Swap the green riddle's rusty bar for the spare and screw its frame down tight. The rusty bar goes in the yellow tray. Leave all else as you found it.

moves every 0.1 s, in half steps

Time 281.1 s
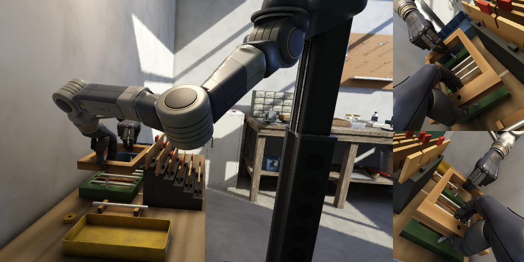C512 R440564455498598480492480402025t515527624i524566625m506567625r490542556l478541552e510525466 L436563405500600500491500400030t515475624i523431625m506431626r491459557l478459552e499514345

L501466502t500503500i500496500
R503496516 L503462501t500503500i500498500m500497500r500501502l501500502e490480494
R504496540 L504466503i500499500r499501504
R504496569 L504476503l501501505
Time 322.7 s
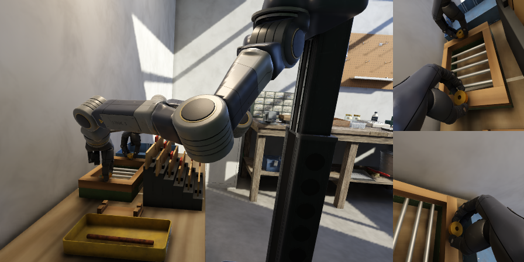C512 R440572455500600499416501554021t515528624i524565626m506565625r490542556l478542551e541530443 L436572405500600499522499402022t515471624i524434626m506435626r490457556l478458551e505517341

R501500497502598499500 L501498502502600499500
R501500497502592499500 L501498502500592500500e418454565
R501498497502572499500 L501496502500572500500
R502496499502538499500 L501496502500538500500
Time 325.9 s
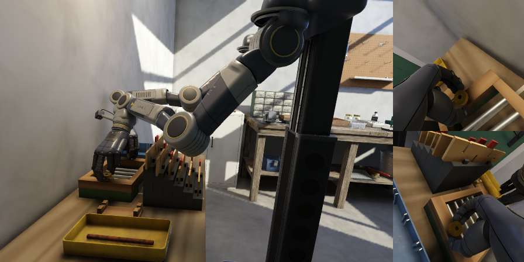C512 R440572455500600501553501415033t515523624i524571625m506571625r490540566l478539560e497513473 L436572406500600500523500597033t515477624i524430626m506429625r490460566l478461560e498530379

hold
hold
L500500500
L499500498
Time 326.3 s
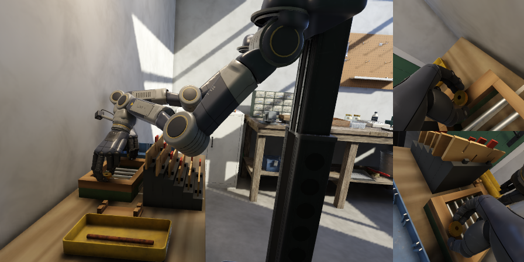C512 R439572455500600500552501415033t515523624i524571625m506571625r490540566l478539560e497513473 L436572406500600500523500597033t515477624i524430626m506429625r490460566l478461560e498529379

hold
R504500500
hold
Rt500501500m500499500 Lt500499500i500503499
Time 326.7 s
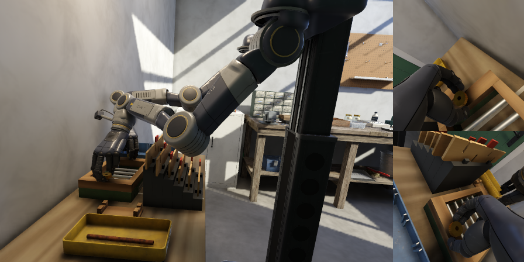C512 R440572455500600500552501415033t515523624i524571625m506571625r490540566l478539560e497513473 L435572406500600500523500597033t515477624i524430626m506429625r490460566l478461560e498529379

Rt500505500i500492500m500495500 Lt500495500i500507499m500509500
Ri500490500m500495500 Li500506500
Rt500505500i500496500m500495500 L503498501500502500500t500495500i500504500m500505500
Rt500502500i499501500m500495500 Lt500499500i499500500m500501500
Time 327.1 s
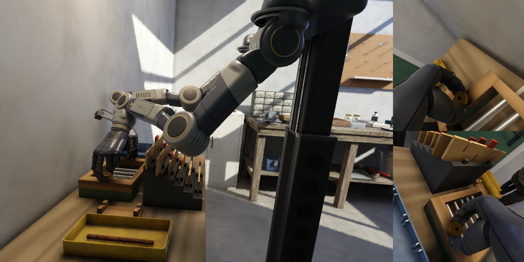C512 R440572455500600500552501415024t515526625i524566626m506566626r490540566l478539560e497513473 L435572406500600500524500597024t515474625i524435626m506434626r490460566l478461560e498529379

R503498501497502499500t500504499i499497499m500498499 Lt500494498i499502499m500503498r500500499l501500499
Rt501509498i499494499m500497498r500501498l501500498 L503498501500502500500t500489497i499504499m500506498r500500497l501500497
R503498501500524500500t501510498i499493499m500496498r500500497 L503498501500524500500t500490498
R504498500501556502500t501510497m500495498r500500497l501500497e542546471 L503498501500556500500t500491498i500505499m500506498r500500497l501500497
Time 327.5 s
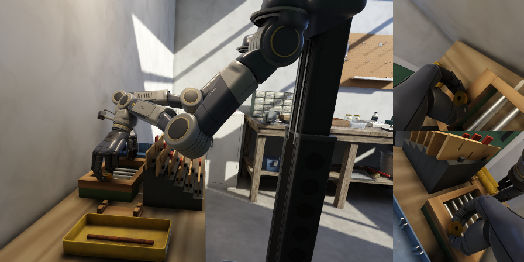C512 R439572455500600500540500408022t515528624i524565626m506565625r490540564l479540558e499515473 L435572406501600500537500593022t516472624i524436625m506434626r490460563l479461557e499530377

R504498500500582500500i499493498r500500497 L504498498501582502500r500500497l501499497
R504498500500596500500r500500497l500500498 L504500498501596502500r500500497e554520426
R504498500500602500500t503510498r500500497l500500498 L502500499500602500500i499504499r500500497l500500498
R504498500502602499500t504513498r500500497l500500498e583546456 L502498499500604500500t500489497m500506498r500499497l500500498e557508429
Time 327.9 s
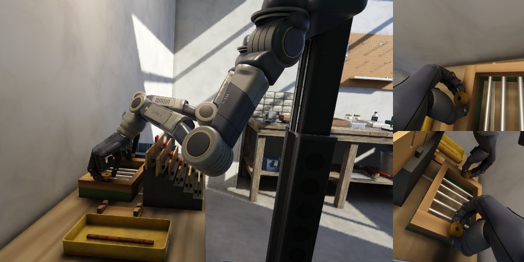C512 R440572455500600500478500402022t513527624i524564625m506565625r490540561l479540555e515529463 L436572406501600500585499553022t516473624i524436625m506435625r490460560l479460554e511535362

R503498501500602500500t504514497m500495499l500501498 L502498499500602500500t500487497i499505499l500500498
R503500501500604500500t504515496i499493498m500494498r500501497l500501498e586530466 L504498498500602500500t500486496i499506498m500507497r500499498l500499498e536482430
R504500498500602500500l500501498 L502498499501602502500t499486496
R504500498502600499500t504514496m500493497l500501498 L502500499503600501500r499499499l500499499
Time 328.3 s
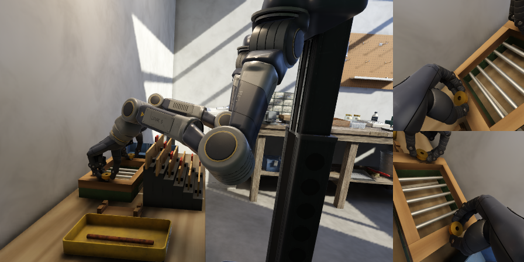C512 R440572455500600499416500446022t513528624i524565625m506565625r490541558l478541553e534536456 L436572406500600499598500478022t516472624i524436625m507435625r491459557l479460552e519531347

R502498499502596499500i498492498r500501499e554498464 L502500499502596499500r499499499l500499499e473436438
R501498497501590502500 L501500497500590500500
R501498497501586502500 L500498496500586500500
R501500497502588499500t504514496r499501499 L499498498499588498500r500498499
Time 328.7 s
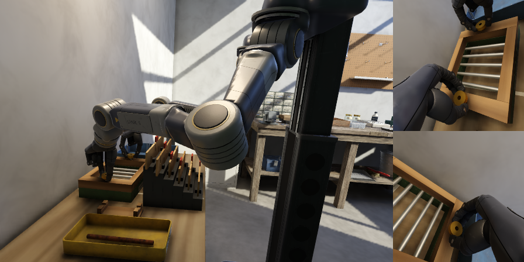C512 R440572456500600499401500514022t514528624i524565626m506565625r490542557l478541552e543534448 L436572405500600499561500420022t516471624i524436625m507434625r490458556l478459551e512519337

R501500497502590499500 L499498498501590497500
R502500495501594497500 L499498498502594499500
R500500496501598497500 L497498499502600499500
R501498497502596499500 L498498501501596497500
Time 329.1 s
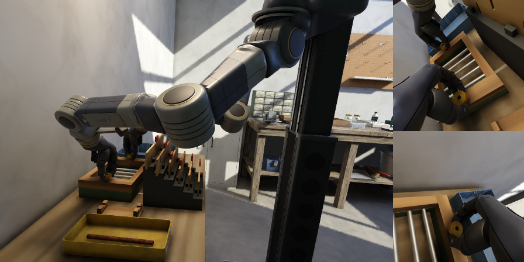C512 R440572455500600499434501575022t515528624i524565626m506564625r490542556l478542551e537525439 L436572405500600500493500400021t516471624i524435625m507434625r490457556l478459551e498513345

R499498498502586499500e428444483 L498498501499586498500e424456569
R499496498502554499500 L499496503500556500500
R499496498502520499500 L499496503500522500500
hold
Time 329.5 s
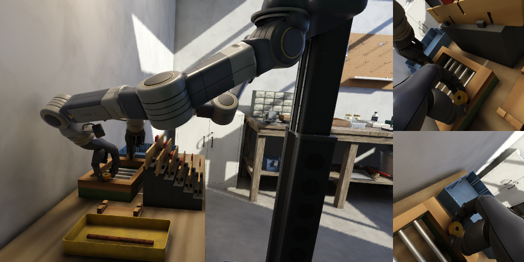C512 R440572455500600500471500596022t515528624i524565626m506565625r490542556l478542551e527518437 L435572405500600500453500412021t516471624i524435625m507434625r490457556l478459551e488507354

R502496499500500500500 L503496501
Rt503512497i499492498m500495499r500501500l500500499 Lt499492498i499505499m499507498
Rt502510498i499494498m500496499 Lt499493498m499506498
Ri499493498
Rt501506499i499496499m500497499 Lt499495499i500503499m500504499
Rt500501500i500499500m500499500 Lt500499500i500501500m500501500
R501498502500486500500t500499500i500501500m500501500l500500501 L501498502500486500500t500501500i500498500m500499500
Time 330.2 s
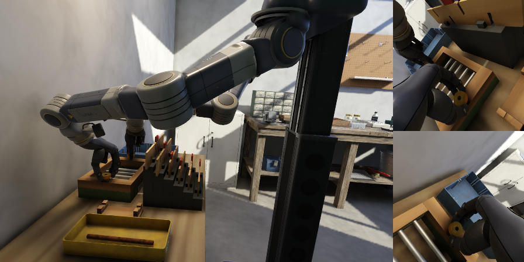C512 R440572455500600500471500596023t514527625i524565626m506566626r490543556l478542551e527517437 L435572405500600500453500412023t515473624i524435625m506434625r490457556l478459551e488507354

R503500501500454500500t501498500i500502500m500502500 L503498501500454500500t500502500i500497500m500497500
R504500500498424501500t501497500i500504500m500504500r500499500 L504500500500424500500t500503500i500496500m500496500e557530442
R505500502497406499500t500496500i500504500m500504500 L504498500500408500500m500496500
R504498503500402500500t500498500 L505498502500402500500i500498500
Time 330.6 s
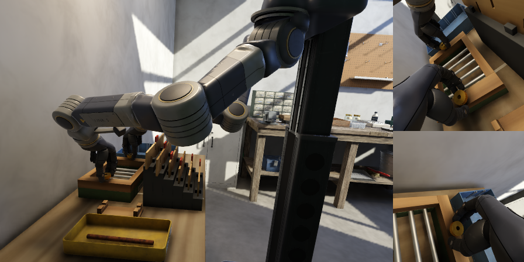C512 R440572454501600499428501570031t515524625i524569626m506570626r490542556l477542551e538526439 L435572405500600500501500400030t516475624i524431625m506430625r490457556l478459551e500513343

R502498504501404502500i500502500 L504500505500404500500t500501500r500502504l500500502
R502500504501408502500r500500503l500500502 L503500505500408500500r500501503l500501503e563542488
R500500504500412500500r500499504l501498505 L502498504500412500500r500502507l501502506
R502500504500412500500r500498507l501499503e478520537 L502498504500412500500t499501500i499499500r500500504
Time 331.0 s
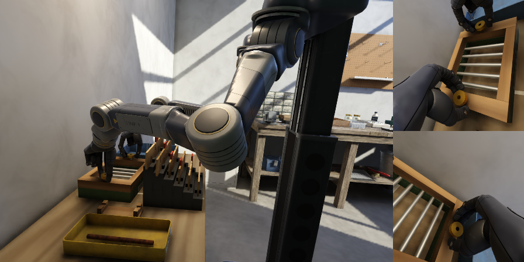C512 R440572455500600500400500507033t515523625i524571626m506571626r490542559l478541554e542533448 L436572405500600500566500425032t516476624i524430625m506429625r490458560l478460554e514521339

R504500503498410501500r500499505l501498504 L502498504500410500500r500500504l500500503e533550533
R504500503497408499500r500499505l501499503 L503498501500408500500r500500502l500500502
R503500501499404498500r500500502l501499503 L502498499498404501500r500500502
R501502502499400498500r500500502e416480528 L500500500497398499500e487536570
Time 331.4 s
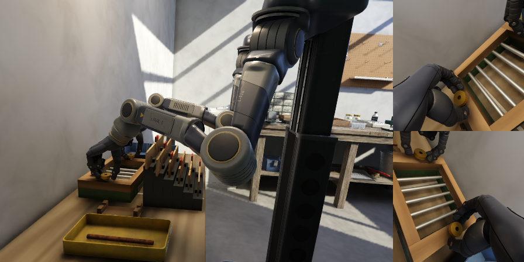C512 R440572455500600501414500449033t515523625i524571626m506571626r490540565l479539558e532535455 L436572405500600501597500475033t515477624i523429625m506429625r490459564l478460558e520533349

R501500502497396499500l500500501 L501502502497396499500r500501501l500500501
R501498502497394499500l500500501 L502502499497396499500r500501501e446504569
R502498504500396500500 L502502499497396499500
R504498503500396500500 L503500501497394499500
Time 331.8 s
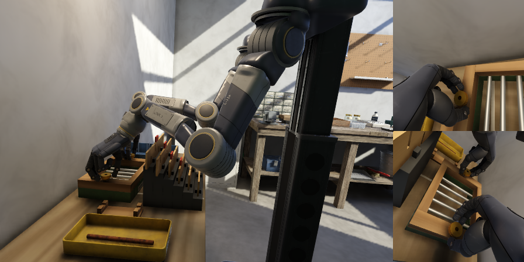C512 R440572455500600500485500401033t515523625i524571626m506571626r490540566l478539559e513527464 L435572405499600501581500559033t515477624i523429625m506429625r490460565l478461559e511535364

R504498503498400501500 L505500502497398499500r500500501e432474576
R501498502498410501500 L504498503499408498500
R503498501500432500500 L503496501499430498500
R505498502500466500500 L505498502499466498500
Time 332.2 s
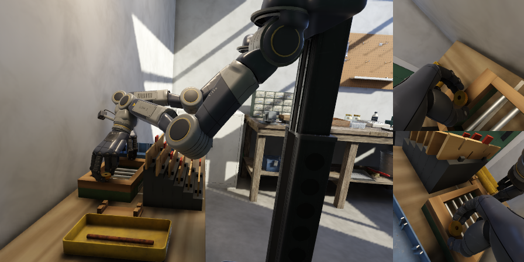C512 R439572455500600500550500413033t515523625i524571626m506571626r490540566l478539559e498514473 L435572406500600500526500596033t515477624i523429625m506429625r490460566l478461559e499530378

hold
hold
L502498499
hold
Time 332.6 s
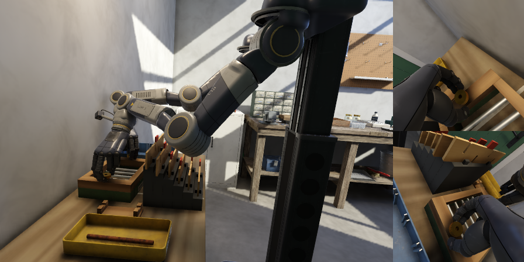C512 R440572455500600500553500415033t515523625i524571626m506571626r490540566l478539559e497513473 L436572406500600500523500597033t515477624i523429625m506429625r490460566l478461559e499530379

Rt500504500i500495500m500496500 Lt500497500i500504500m500504500
Rt500506500i500493500m500494500 Lt500495500i500505500m500505500
R504498498i500493500m500494500 L499498498i500505500m500505500
R504498498500502500500t500505500i500498500m500494500 L499498498500502500500t500496500i500501500m500505500
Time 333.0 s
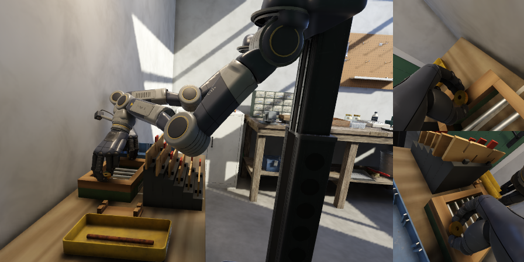C512 R440572455500600500553500415024t515527625i524566626m506566626r490540566l478539559e497513473 L435572406500600500523500597025t515473624i523433626m506433626r490460566l478461559e499530379

Rt500503499i499497499m500498499 Lt500499500i500501500m500501500
Rt501509497i499495498m500497498r500500498l501501499 Lt501493498i500503499m500502498r500500499
R503500501500506500500t501514496i499492498m500495497r500500497l501500497 L503500501500506500500t502488496i500506498m500505497r500500497l501500497
R503498501500534500500l501500497 L503500501500532500500t502486496i499507498m500506497
